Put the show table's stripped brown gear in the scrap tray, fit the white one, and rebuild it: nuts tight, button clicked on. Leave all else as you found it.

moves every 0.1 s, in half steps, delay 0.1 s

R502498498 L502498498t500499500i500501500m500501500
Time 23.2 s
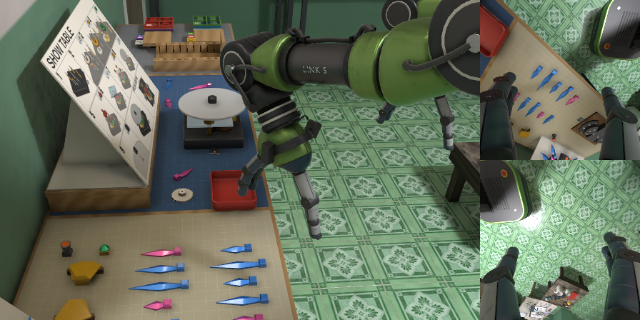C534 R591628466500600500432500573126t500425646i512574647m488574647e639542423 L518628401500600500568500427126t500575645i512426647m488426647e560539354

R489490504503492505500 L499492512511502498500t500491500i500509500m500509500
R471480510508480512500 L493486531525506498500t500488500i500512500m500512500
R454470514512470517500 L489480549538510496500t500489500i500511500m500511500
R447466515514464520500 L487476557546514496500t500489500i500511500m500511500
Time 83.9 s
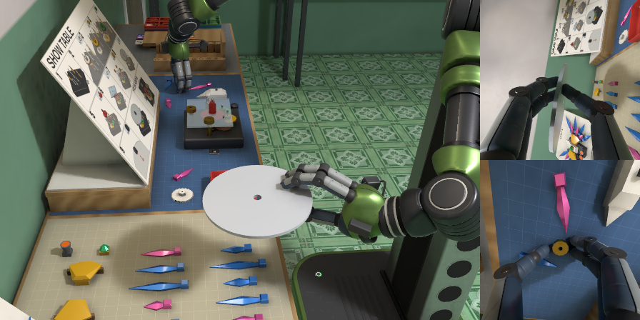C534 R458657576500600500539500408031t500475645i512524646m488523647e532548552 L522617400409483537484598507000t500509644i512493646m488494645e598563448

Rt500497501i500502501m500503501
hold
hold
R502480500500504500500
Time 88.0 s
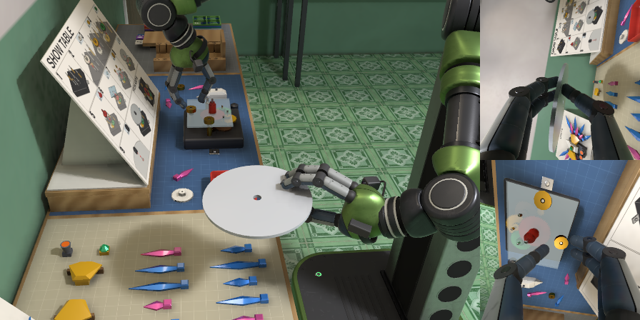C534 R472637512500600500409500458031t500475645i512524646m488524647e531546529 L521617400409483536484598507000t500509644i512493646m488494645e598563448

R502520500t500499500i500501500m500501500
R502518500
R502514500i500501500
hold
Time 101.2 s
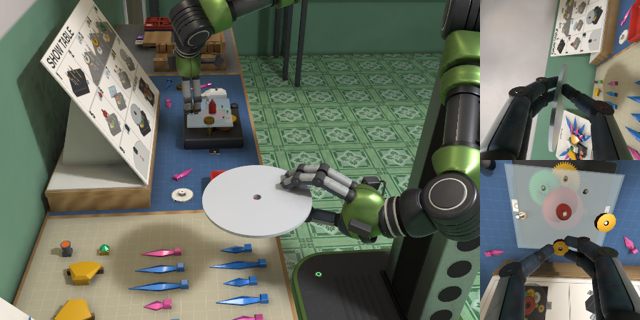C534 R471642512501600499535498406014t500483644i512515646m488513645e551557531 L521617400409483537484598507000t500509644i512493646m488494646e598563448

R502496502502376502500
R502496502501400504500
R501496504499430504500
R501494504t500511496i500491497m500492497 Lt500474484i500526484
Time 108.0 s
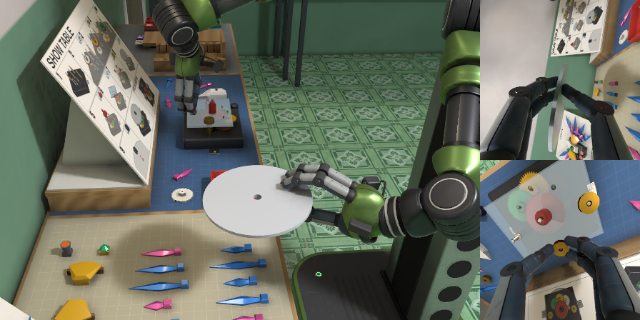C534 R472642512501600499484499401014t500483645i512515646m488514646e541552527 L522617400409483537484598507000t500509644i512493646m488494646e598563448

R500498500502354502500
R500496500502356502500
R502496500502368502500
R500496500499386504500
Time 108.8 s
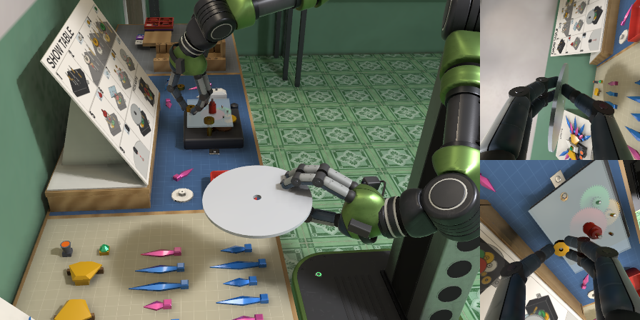C534 R471642512501600501594499465014t500484645i512515646m488515646e564561538 L521617400409483536484598507000t500509644i512493646m488494646e598563448

R502494502500542502500t500498500i500502500m500502500
R502494502500572502500t500497499i500502499m500502499
R502494502500604500500t500496499i500503499m500502499
R502496502500626500500t500497500m500502499
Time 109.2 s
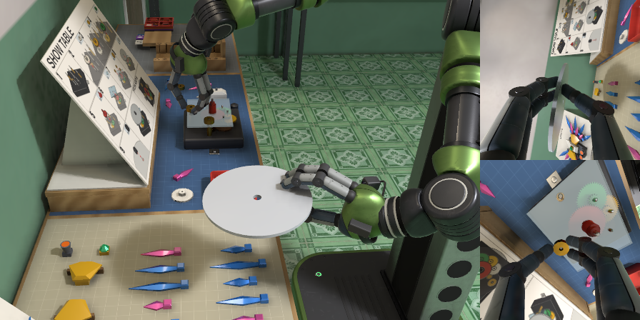C534 R471641512500600500590500456019t500481645i512517647m488518647e563561537 L521617400409483536484598507000t500509644i512493646m488494646e598563448

R502496502500638500500i500503500m500502500
R503498503502642500500m500502501
R504496501502644498500m500502501
R506498501502646498500t500499501
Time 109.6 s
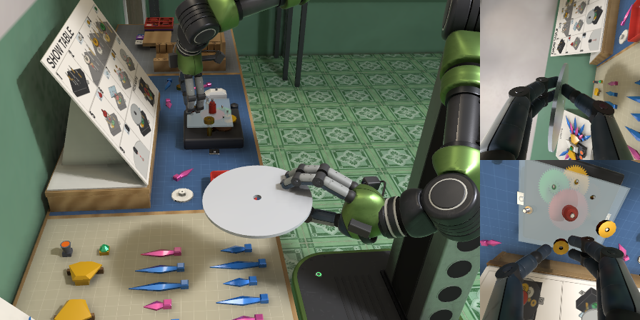C534 R471641512500600499530499405025t500478645i512521646m488520646e551557531 L521617400409483536484598507000t500509644i512493646m488494646e598563448

R506498501500646498500m500501500
R505500503500642498500
R505500503501630496500i500501501
R503500503499614496500t500505500i500497501m500496500
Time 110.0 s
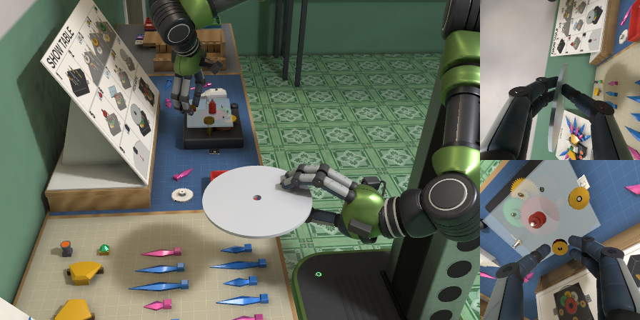C534 R472641512498600499458499409027t500477646i512521646m488521647e537549527 L521617400409483536484598507000t500509644i512493646m488494646e598563448

R504498501498584498500i500496500m500495500
R504498501498556498500t500506500i500495500
Rt500506500i500494500m500495500
Rt500501500m500495500
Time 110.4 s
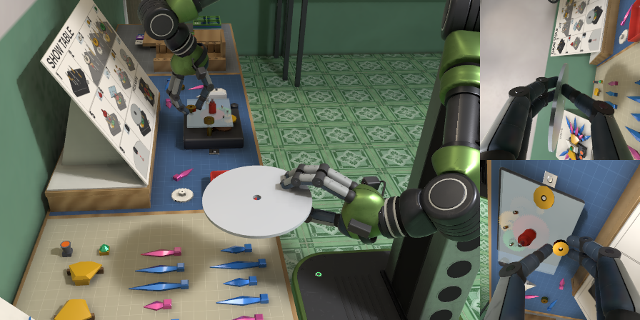C534 R472642512500600500412500452020t500481646i512518647m488518647e529544528 L521617400409483536484598507000t500509644i512493646m488494646e598563448

R504498501500504500500t500500499i500499500m500498500
Rt500511495i500493497m500494497
Rt500520491i500487494m500488494
Rt500526488i500482492m500483492
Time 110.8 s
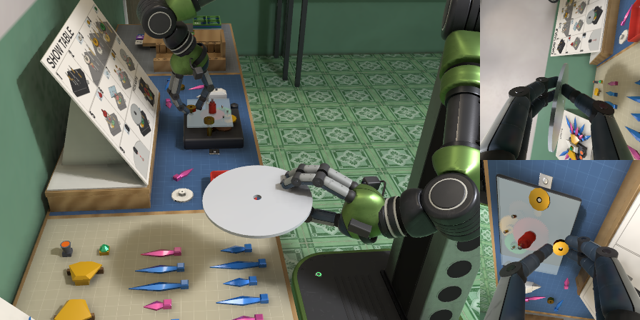C534 R472641512500600500409500457017t500482646i512516647m488516647e528544528 L521617400409483536484598507000t500509644i512493646m488494646e598563448

R502498500500496500500t500524489m500483493
R502498500500486500500
R500498500500466500500i500482492
R500498500500440500500
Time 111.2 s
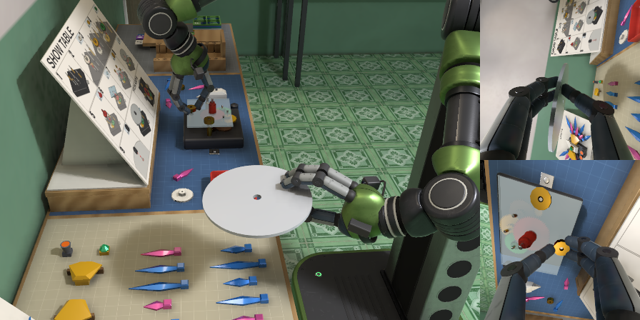C534 R472642512500600500410500456014t500484645i512516646m488515646e528544528 L521617400409483537484598507000t500509644i512493646m488494646e598563448

R500498500500410500500
R500498500500384500500
R500498500500366500500
R500498498500358500500
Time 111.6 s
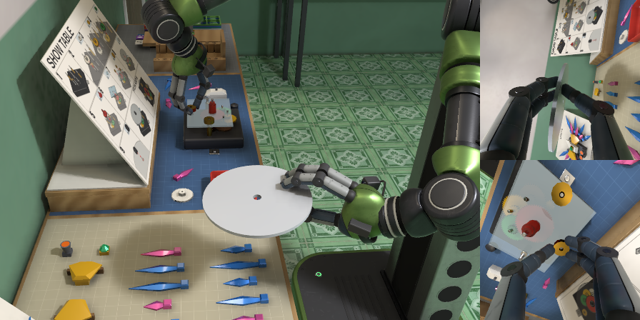C534 R472642512500600499438500421014t500484645i512515646m488514646e533547527 L521617400409483537484598507000t500509644i512493646m488494646e598563448

R500498498500354500500
R500498498502354502500
R502498498502354502500 Lt500475485
R502498498502354502500
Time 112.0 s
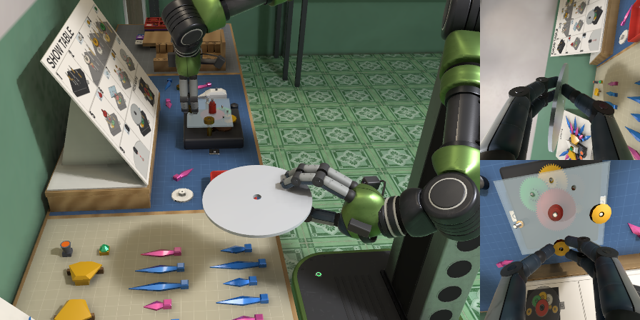C534 R471642512501600499515499401013t500484645i512515646m488514646e547555529 L521617401409483537484598507000t500509644i512493646m488494646e598563448

R502498498502360502500
R502496500502374502500
R502496500499400504500
R502496500499430504500
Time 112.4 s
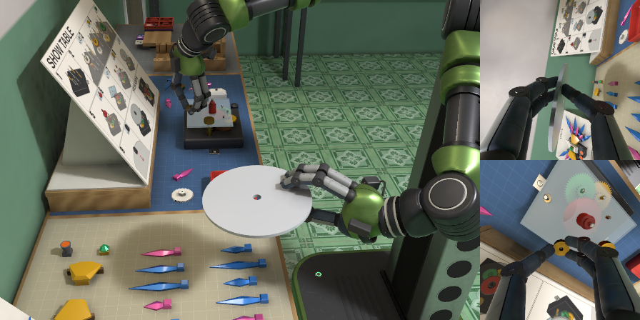C534 R471642512502600500581499442013t500484645i512515646m488514646e560560536 L521617400409483537484598507000t500509644i512493646m488494646e598563448

Rt500511496i500490497m500492498
R502494502500492502500t500499500i500499500m500499500
R503494503500524502500t500498500i500501500m500501500
R502494502500558500500t500498499i500502499m500502499
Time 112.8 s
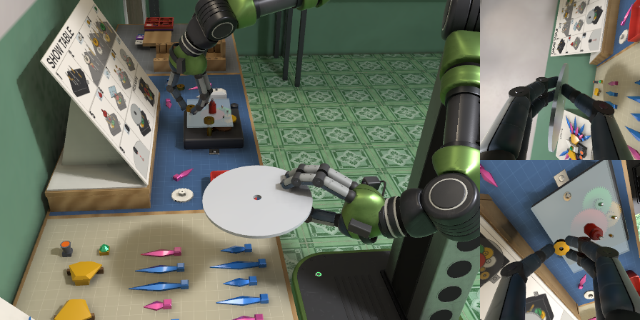C534 R471641512500600500595500468016t500483645i512516647m488515646e564562538 L522617400409483536484598507000t500509644i512493646m488494646e598563448

R502494502500590500500t500498499i500503499m500503499
R502496502500616500500t500498500i500504500
R502498502502632500500t500498500m500502500
R502498502502640500500m500502500
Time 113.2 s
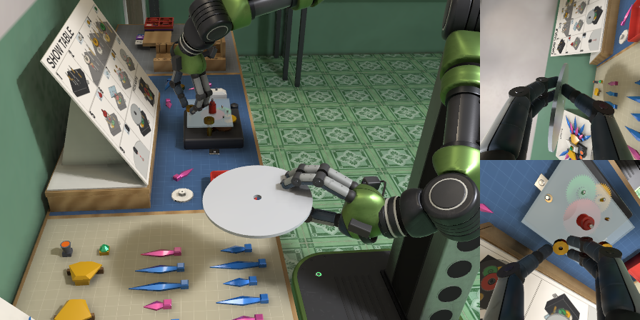C534 R472641512501600499572499431022t500480645i512519646m488518646e559560535 L522617400409483536484598507000t500509644i512493646m488494646e598563448

R503496503502644500500t500498500m500502500
R503496503502644498500i500501500m500502501
R503496503500644498500t500499501m500502501
R504498501500644498500
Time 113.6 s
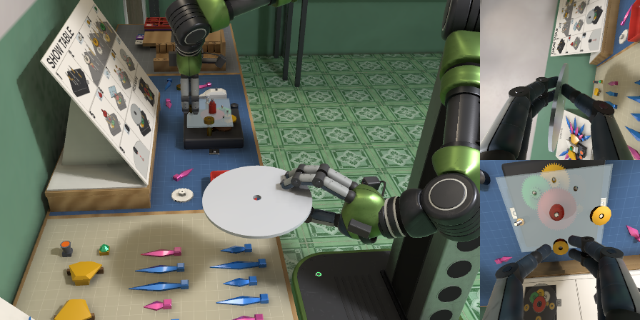C534 R472641512499600499499499400026t500478645i512521646m488520646e545554529 L521617400409483536484598507000t500509644i512493646m488494646e598563448

R505500503500638498500
R506500501501624496500
R505500503499600496500t500505500i500495500m500495500
R504498501498570498500
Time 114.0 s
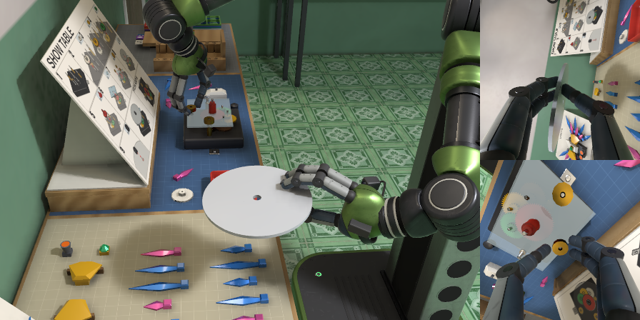C534 R472641512499600500428499431027t500477646i512522646m488521647e532546527 L521617400409483536484598507000t500509644i512493646m488494646e598563448

Rt500506500m500495500
R502498500498508500500t500503500i500495500m500495500
R502498502498478500500t500500499i500495500m500495500
R502500500500450500500t500503499i500499500m500499500
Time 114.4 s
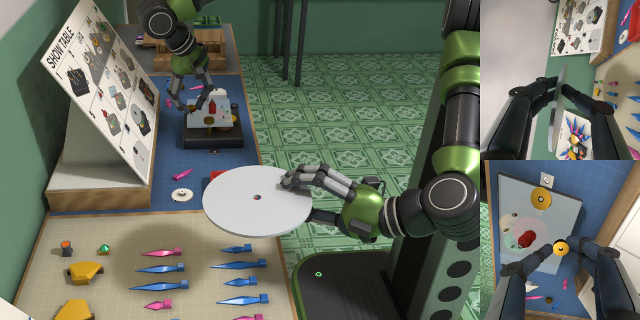C534 R472641512500600500411500455019t500481646i512518647m488517647e529544528 L521617400409483536484598507000t500509644i512493646m488494646e598563448

R502500500500422500500t500512495i500494497m500494497
R502500500500400500500t500520492i500487495m500488495
R502498500500384500500t500525488i500482492m500483492
R500498500500376500500i500483493m500484493
